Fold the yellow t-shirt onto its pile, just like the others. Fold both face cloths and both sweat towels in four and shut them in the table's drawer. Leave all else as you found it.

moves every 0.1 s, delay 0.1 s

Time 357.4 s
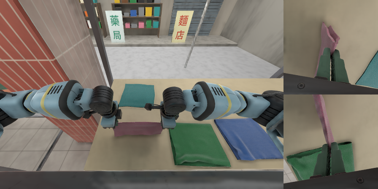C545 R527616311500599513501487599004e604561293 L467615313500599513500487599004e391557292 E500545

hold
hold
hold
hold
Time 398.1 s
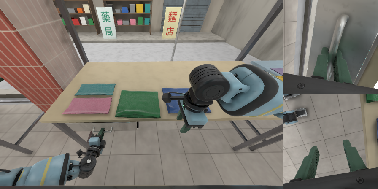C545 R540592297500600500501500600046e614553282 L437654322500531595500405531012e377594248 E500545

L500500493e499499500
L500500493e499499500
L500500493e499500499
L500500493
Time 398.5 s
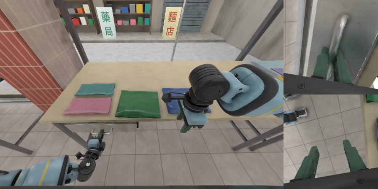C545 R540592297500600500501500600046e614553282 L437654319500531595500405531012e376594247 E500545

L500500495
hold
hold
L500500499
L500500495
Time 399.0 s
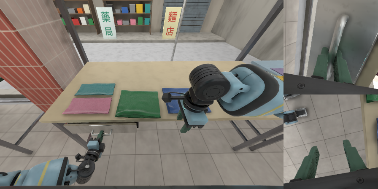C545 R540592297500600500501500600046e614553282 L437654318500531595500405531012e376594246 E500545

L500500491
L500500487
L500500484
L500500482
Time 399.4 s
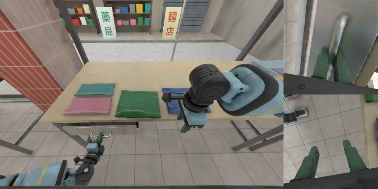C545 R540592297500600500501500600046e614553282 L437654314500531595500405531012e375594245 E500545

L500500480
L500500478
L499500477
L499500477
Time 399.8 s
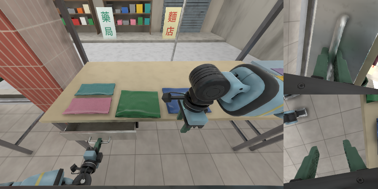C545 R540592297500600500501500600046e614553282 L437654304500531595500405531012e374594240 E500545

L499500477
L499500477
L499500477
L499500477
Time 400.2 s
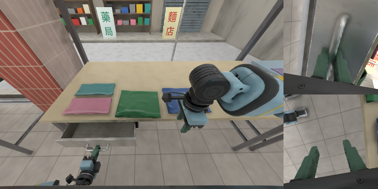C545 R540592297500600500501500600046e614553282 L437654294500531595500405531012e373595235 E500545

L499500477
L499500477
L498500477
L498500477
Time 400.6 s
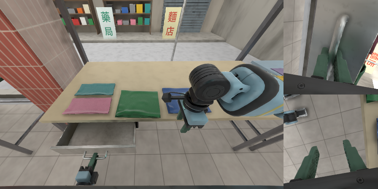C545 R540592297500600500501500600046e614553282 L437654285500531595500405531012e372595232 E500545

L498500479
L498500481
L498500482
L498500484
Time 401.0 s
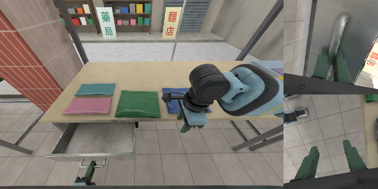C545 R540592297500600500501500600046e614553282 L437654275500531595500405531012e372596227 E500545

L498500486
L498500488
L498500490
L497500492
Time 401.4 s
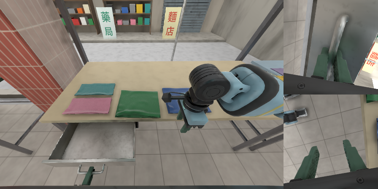C545 R540592297500600500501500600046e614553282 L437654270500531595500405531012e372597225 E500545

L497500493
L497500495
L497500497500499501500
hold
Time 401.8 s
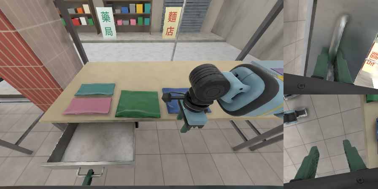C545 R540592297500600500501500600046e614553282 L437654268501531595500405531012e372597224 E500545

hold
hold
L497500498
L497500496
L498500494
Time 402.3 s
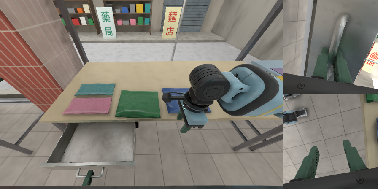C545 R540592297500600500501500600046e614553282 L437654267501531595500405531012e372597223 E500545

L498500494
L498500494
L498500494
L498500494
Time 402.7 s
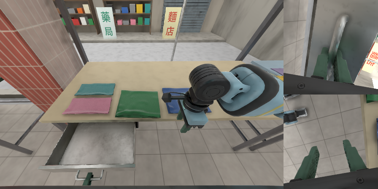C545 R540592297500600500501500600046e614553282 L437654264501531595500405531012e372597222 E500545

L498500494
L498500494
L498500494
L498500494
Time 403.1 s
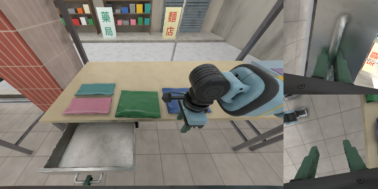C545 R540592297500600500501500600046e614553282 L437654262501531595500405531012e372597221 E500545

L498500494
L498500494
L498500494
L498500494
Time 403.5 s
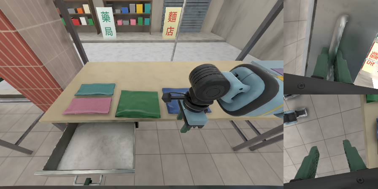C545 R540592297500600500501500600046e614553282 L437654259501531595500405531012e372598220 E500545

L498500494
L498500494
L498500494
L498500494
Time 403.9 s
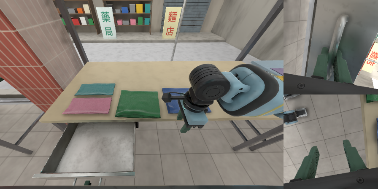C545 R540592297500600500501500600046e614553282 L437654257501531595500405531012e372598219 E500545

L498500494
L498500494
L498500494
L498500494
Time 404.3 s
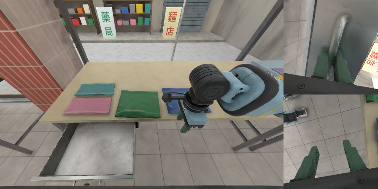C545 R540592297500600500501500600046e614553282 L437654255501531595500405531012e373598218 E500545

L498500494
L498500493
L498500493
L498500494
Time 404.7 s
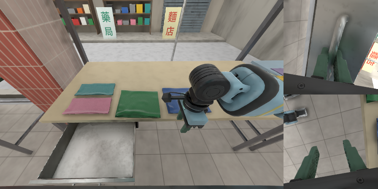C545 R540592297500600500501500600046e614553282 L438654252501531595500405531012e373598216 E500545

L498500495
L498500494e501501501
L498500494
L498500496
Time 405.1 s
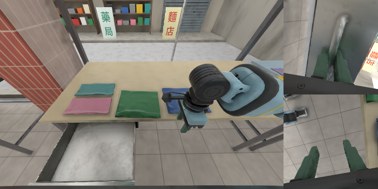C545 R540592297500600500501500600046e614553282 L438654250501531595500405531012e373599216 E500545

hold
L498500499
hold
hold
L500500500500500500500
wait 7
L500500500500500500528
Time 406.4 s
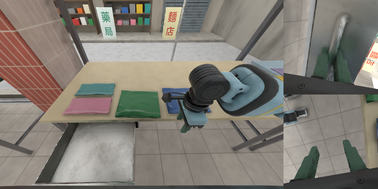C545 R540592297500600500501500600046e614553282 L438654249501531595500405531012e373599216 E500545

hold
hold
hold
hold
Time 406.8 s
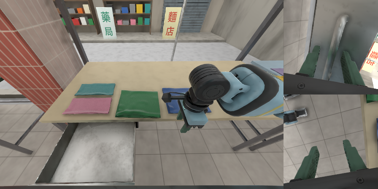C545 R540592297500600500501500600046e614553282 L438654249501531595500405531040e373599216 E500545

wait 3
L498498487500499501516
L496494476
L493486477503500500500
L489476485506500500500
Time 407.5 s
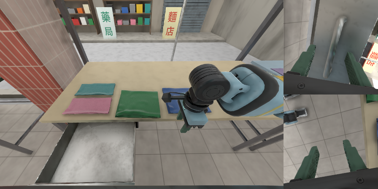C545 R540592297500600500501500600046e614553282 L436651242500529596500404529056e373598213 E500545

L483463495509500501500e484478490
L478453501511500501500
L475453504511500500500
L475456508510500499500
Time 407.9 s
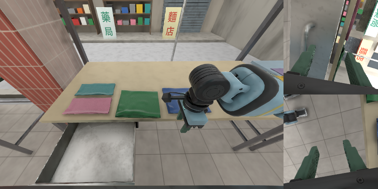C545 R540592297500600500501500600046e614553282 L428635241499517598501402517056e367590210 E500545

L475461517508500499500
L475466526506500499500
L476471535505500498500
L477476540504500498500
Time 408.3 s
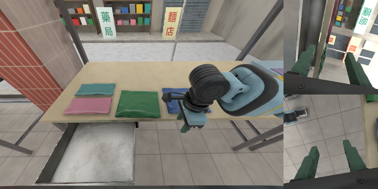C545 R540592297500600500501500600046e614553282 L416618252500507600498400507056e357569214 E500545

L478483542501500496500
L480491542499500493500
L481496545497499491500
L481498547495499490500
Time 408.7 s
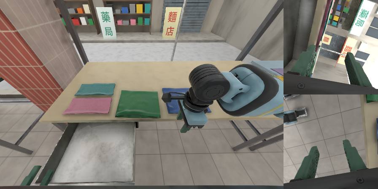C545 R540592297500600500501500600046e614553282 L407613271499508600489401508056e354554218 E500545

L482499548494500489500
L483500548494500488500
L487500546493499488500
L491500543493499489500
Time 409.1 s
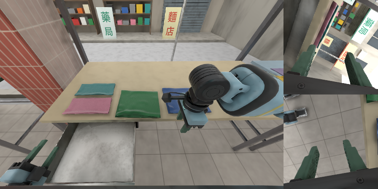C545 R540592297500600500501500600046e614553282 L400613292501517599472405516056e353545219 E500545

L495500538492499489500
L498500534491498489500
L500500530490497489500
L500501529489496489500
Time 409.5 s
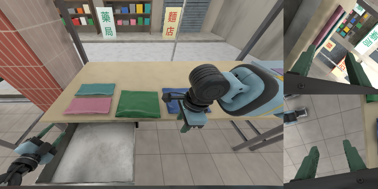C545 R540592297500600500501500600046e614553282 L399613306501527596458413525056e353544220 E500545

L500501527488496489500
L501500525488496489500
L501500524489496489500
L502500523489496489500
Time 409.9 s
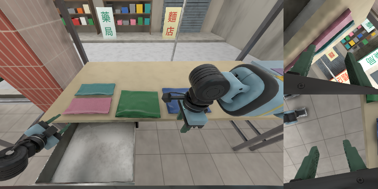C545 R540592297500600500501500600046e614553282 L399613318501543590442427536056e353546222 E500545

L502501522488496489500
L502501520488497489500
L502501519489497488500
L502501519489496489500
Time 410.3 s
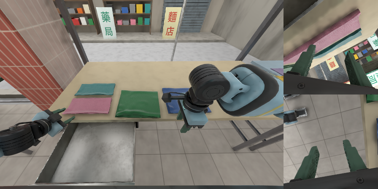C545 R540592297500600500501500600046e614553282 L400613327505557582430444544056e354550226 E500545

L502501518488494491500
L503501516487493492500e505513520
L503501515487492494500e506512523
L504500515487492495500
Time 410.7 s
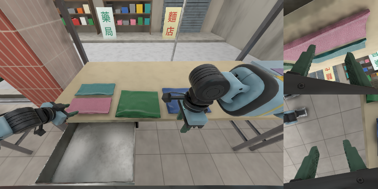C545 R540592297500600501501499600046e614553282 L401613336506571570418464544056e356557235 E500545

L505502514487491495500
L505501514487491496500
L506501513487492496500
L507500512487492495500
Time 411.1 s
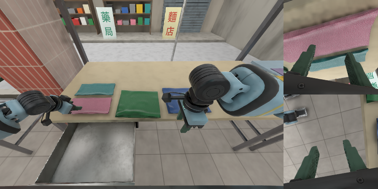C545 R540592297500600500501500600046e614553282 L403613342503582557411476540056e359562244 E500545

L507500512487491495500
L508500511487491496500
L508501511487491496500
L508501510487492496500
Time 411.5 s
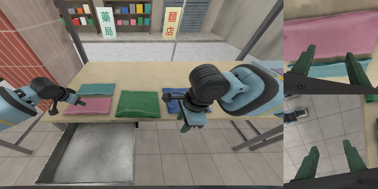C545 R540592297500600500501500600046e614553282 L407613348503593538405491530056e368567259 E500545

L507501509487492496500
L506501508487491496500
L506503508488490498500
L506505507488490501500
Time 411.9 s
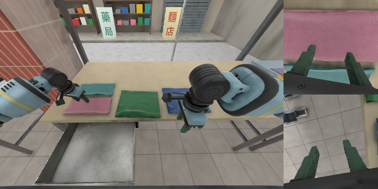C545 R540592297500600500501500600046e614553282 L409614351505597522402500519056e374568268 E500545

L506507506487490502500e521494525
L505508506488491501500e521493523
L504506505490492501500
L503505502493495501500
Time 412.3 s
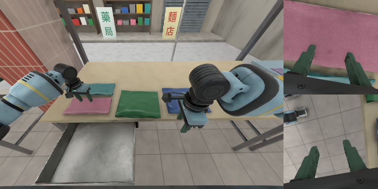C545 R540592297500600501501499600046e614553282 L412617354501600502400501503056e385567280 E500545

L501503501497497501500
L500501500
L500500500500500500500
hold
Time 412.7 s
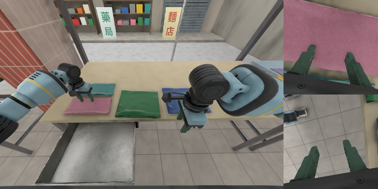C545 R540592297500600500501500600046e614553282 L412618354500600499400500500056e387567281 E500545

hold
L500508500
L500516499
L500520498
L500517499501500500500
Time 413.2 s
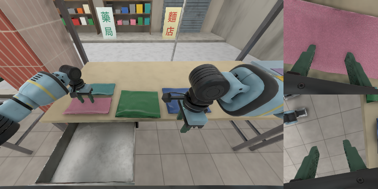C545 R540592297500600500501500600046e614553282 L412621354500600499400500501056e387568281 E500545

L500511500
hold
L500500500
hold
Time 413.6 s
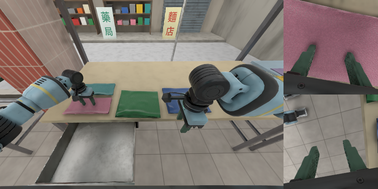C545 R540592297500600500501500600046e614553282 L412626354500600500400500501056e388570280 E500545

hold
L500501500
L500503500
L500504500
L500504500
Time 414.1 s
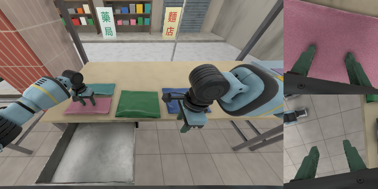C545 R540592297500600500501500600046e614553282 L412627354500600500400500501056e388571280 E500545

L500503500
L500503500
hold
L500503500
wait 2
L500503500500499500490
L500504500500499500490
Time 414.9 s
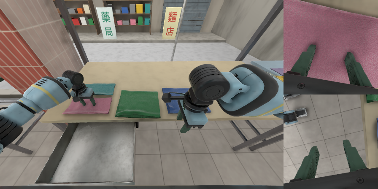C545 R540592297500600500501500600046e614553282 L412627354500600500400500500055e388571280 E500545

L500504500500500500490
L500503499500500500490
L500503499499500500490
L499504500499500500494
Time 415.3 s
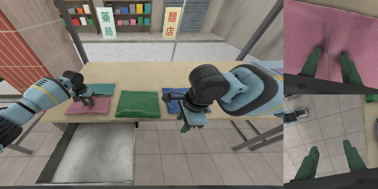C545 R540592297500600500501500600046e614553282 L412627354500600501400500500035e388571280 E500545

hold
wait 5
L499504499500500500490
L499503499500500500490
L499504500500500500490
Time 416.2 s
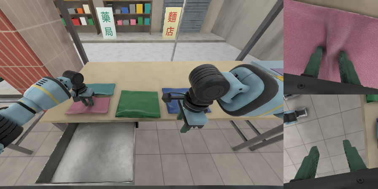C545 R540592297500600500501500600046e614553282 L412627354500600500400500500030e388571280 E500545

L500504500500500500490
L500504500500500500490
L500504500499500500491
L500504499499500500493
